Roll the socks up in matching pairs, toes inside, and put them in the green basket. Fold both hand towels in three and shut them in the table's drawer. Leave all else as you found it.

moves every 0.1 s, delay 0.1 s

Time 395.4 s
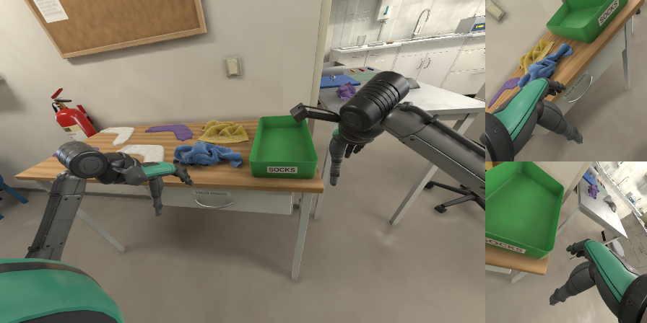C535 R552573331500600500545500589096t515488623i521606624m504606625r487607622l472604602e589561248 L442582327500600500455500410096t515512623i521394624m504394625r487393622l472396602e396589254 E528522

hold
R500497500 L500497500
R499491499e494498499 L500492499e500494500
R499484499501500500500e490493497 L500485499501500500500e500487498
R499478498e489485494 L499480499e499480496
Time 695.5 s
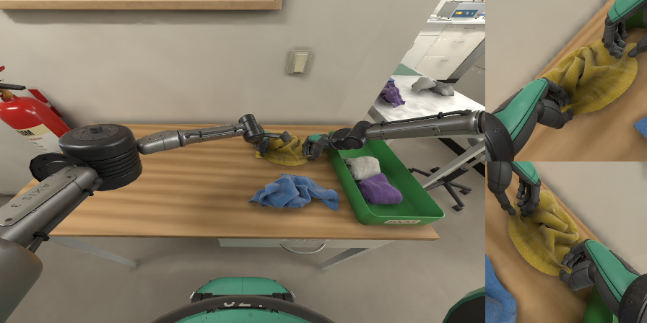C549 R568623359492600498473499596007t517541620i521562624m504564624r487563621l472566609e607521278 L524621365508600497466500406008t516460621i521439624m504435624r488437621l472435609e442554297 E500543

Rt500510496i499492498m500496499r500498500 Lt501491497i500506499m500504500r500503500l500502500
R501503500t500512495i499491498m500496500l500499500 L500503500t502491497i499506498l500502500
Rt501513494i499490497m500495499r500498500l500498500 Lt502488495i499508497m500504499r500503500l500502500
R500503500t501514494i500489497m500495499r500498500 Lt502486494i499510497m500505499l500503500
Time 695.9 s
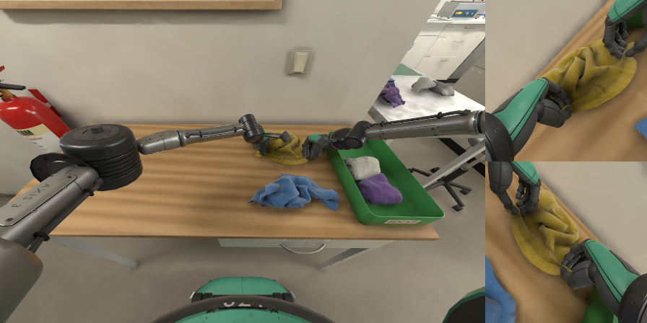C549 R568623359492600499473499596004t517543620i520561624m504562623r487561621l472564609e607521278 L524621365508600498466501406003t515458621i521441624m504439624r488440621l472438609e442554297 E500543

R500504500499500500500r500498500l500498500 L500504500t502485494r500502500
Rt501515494i500489497m500495499r500498500 Lt503484493i500511496m500505499
Rt501516493i500488496m500495499r500498500l501498500 L500503500t503483493i500512496m501506499r500502500l500501500
R501503500r500498500 Lt503483492l500501500
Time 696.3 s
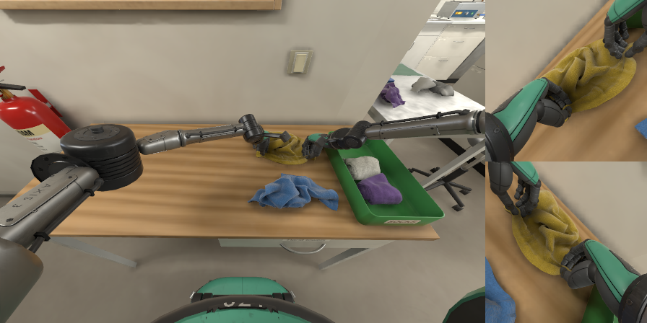C549 R568623359492600498473499596002t517544621i521561624m504561624r487559622l472561609e607522278 L524621365508600498466501406001t515457621i521442624m504440624r488442621l472441609e442554297 E500543

Ri499487496m500494499r500498500l500498500 Lr500502500l500502500
R500504500 Lt502482491i499513495m500506498r500502500
Rt501517492 Lt502482492
R501504499i500487495m501494498r500498500l500499500 Lm500507498
R501503499t501518492i500486495
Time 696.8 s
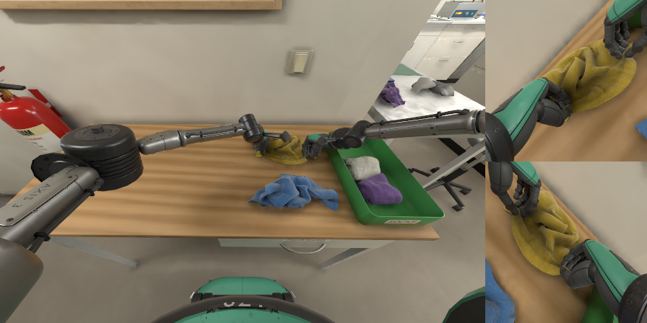C549 R568623359492600498472499596002t517543621i521560625m504559624r487557622l472559609e607522278 L524621365508600498466501406001t515457621i520442625m504440624r488445622l472443609e442554297 E500543

Lt503481491l500501500
Rl500499500 Li500514495r500501500
Rr500499500
Rm500493498
hold
Rt501518492 Lm500507498
hold
Ri499485495r500499500l500499500
R501502499t501519491 L500502499r500501500
R502494500500500501500m500493497r500498500 L499494499500500500500i499514495l500501500
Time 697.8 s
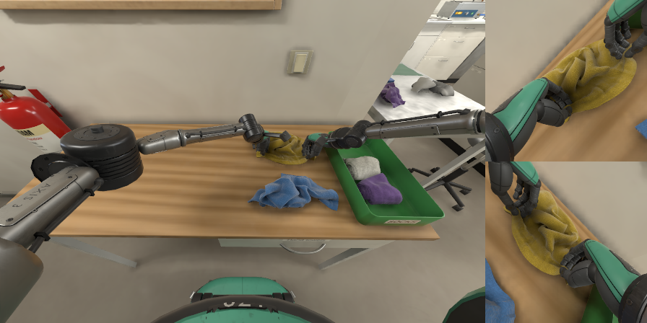C549 R568622359492600498472499596001t518544622i521560625m504559625r487556622l472557609e607522278 L524621365508600498466501406001t516457622i521442625m504441624r488446622l472444609e442554297 E500543

R502483500502500501500 L498484498502499500500t502480491
R501469503504500502500i499484494m500492497l500499500 L496471497504498499500
R500459505506500502500 L494462496506497498500t502480491m501506498r500501500
R498457506507501502500 L492458496507496498500i498515494l501501500
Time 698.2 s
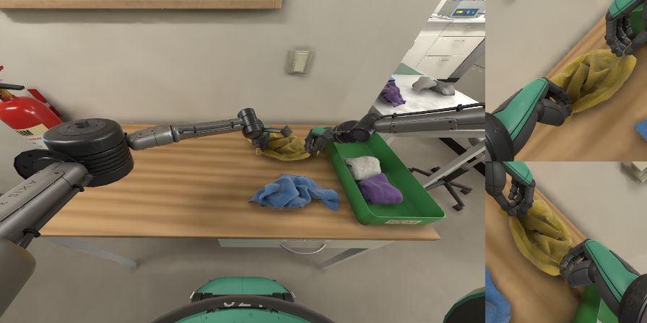C549 R568613360489599502473495596000t518544622i522560625m503559625r487554622l472556609e609519274 L522612364509600502468505405000t516457622i522442625m504443624r488446622l472445609e438552297 E500543

R497457508508501502500t501520491 L490459497508496498500t502480490m500507497e480483500
R497458507508501502500r500499500 L490460498508497498500m500507497r500501500l500501500e480482499
R496458504507501502500l501499500 L490460499507497498500e482484498
R495458501507502502500i498484494 L491458500506498498500i500516494e485485498
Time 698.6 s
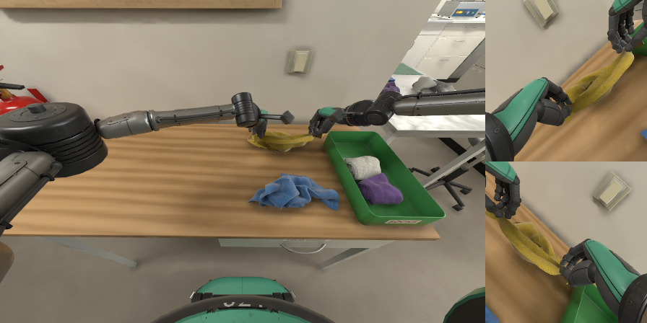C549 R567594363487598514474483595000t518545622i522560626m503559625r487554622l472556609e613513267 L518594363512598515474518405000t515456622i520442625m504443625r488448622l472446609e429544296 E500543

R494458500507502502500m501491496 L491458500507498498500e486484497
R494458500507501502500 L491458500507498498500
R493457500507501502500 L491457501507499498500t503479491
R493459500507502502500i498483493r500499500 L491459501507499499500
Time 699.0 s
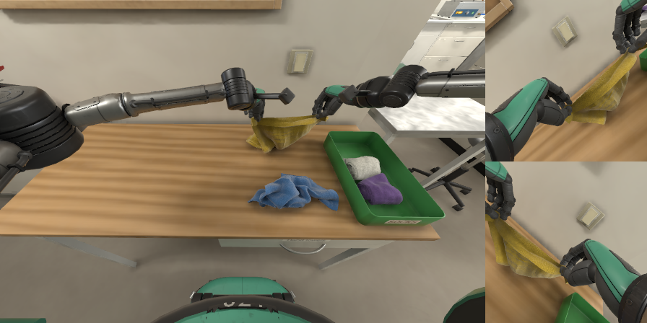C549 R565576364485596525477472593000t518545622i522560626m504559626r487553622l473555609e616510260 L515576364515596525478528407000t516456622i522442625m504443625r488448622l472446609e423538295 E500543

R492458500507502502500 L491458501507498499500e489484496
R492458499507501502500 L491458500507498498500t502479490i498517493m501508497r500501500l500501500e490483496
R491458499507501502500 L491458499507499498500e489486495
R491458498507501501500 L490458499506500499500i498518493e491486495
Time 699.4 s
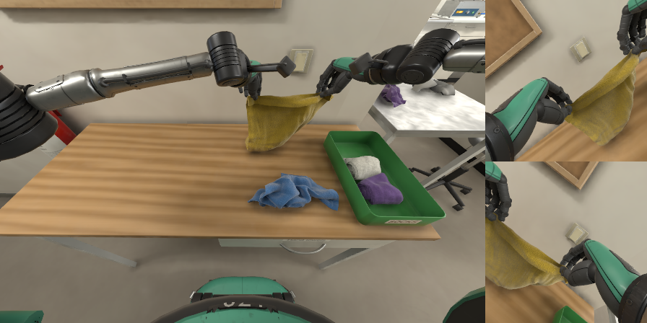C549 R561558364483592535480461590000t518545622i522560626m504559626r487552622l473555609e618508255 L511557364517592536481539410000t516455622i522441626m504443625r488448622l472446609e418531294 E500543

R491458499507500501500 L490458499506500499500e490486494
R490458499506500502500 L490458500506500499500e491486494
R490458499506500502500 L490459499506500499500l500501500e492486494
R490458499506500501500 L489458499506500498500e493486494
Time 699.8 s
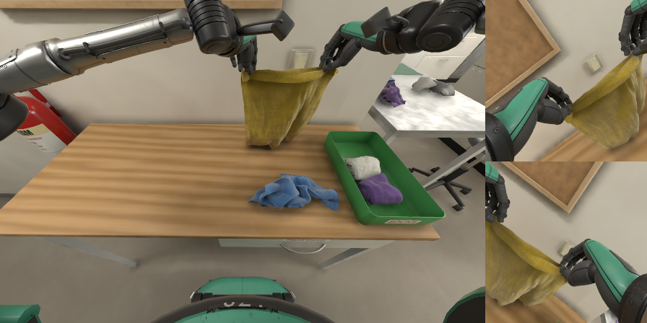C549 R557539365481588544482452586000t518545622i522560626m504559626r487552622l473555609e618505252 L506539365518588544481547414000t516455622i521441626m504443625r488449622l472447609e415526291 E500543

R489459499506500501500 L489459499506500498500r500501500e493488494
R489461499506500501500 L490462499506500499500e493489494
R491466499505500501500 L491466500506500499500e495489495
R493473499504500501500 L493473500504500499500
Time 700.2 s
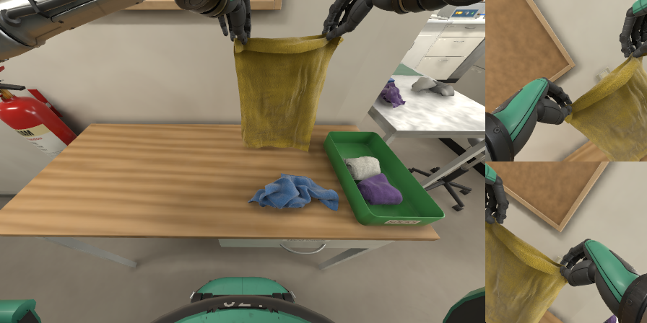C549 R553523365480583552483445582000t518545622i522560626m504559626r487552622l473555609e617500251 L502522365520583552482555418000t516455622i521441626m504443625r488450622l472448609e411520289 E500543

R495481499503500501500 L495481500503500499500
R497489500 L497490500
R499497500501500500500 L499497500
hold
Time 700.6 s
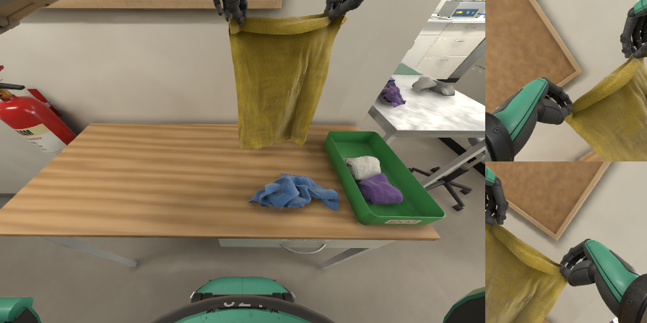C549 R551515365479581555483442580000t518545622i522560626m504559626r487552622l473555609e615498250 L500515365521581555483558421000t516455622i521441626m504443625r488450622l472448609e410518287 E500543

hold
hold
hold
L500500499
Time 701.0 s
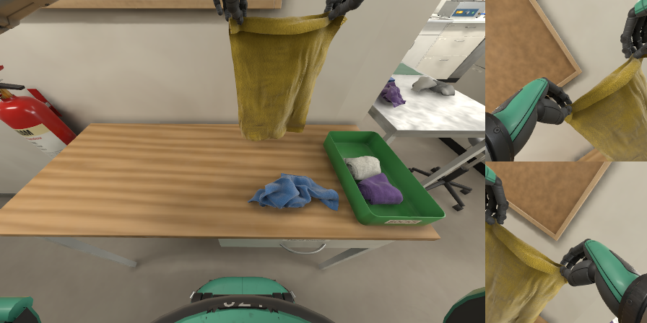C549 R551516364479581555483442580000t518545622i522560626m504559626r487552622l473555609e615498250 L500515365521581555483558421000t516455622i521441626m504443625r488450622l472448609e410518287 E500543

L501500499
hold
hold
hold
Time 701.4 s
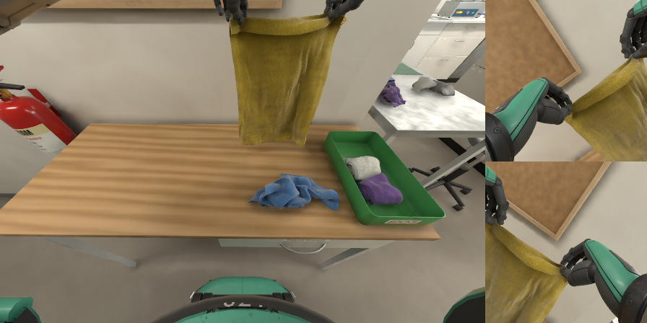C549 R551516364479581555483442580000t518545622i522560626m504559626r487552622l473555609e615498250 L500515364521581555483558421000t516455622i521441626m504443625r488450622l472448609e410518287 E500543

hold
hold
hold
hold
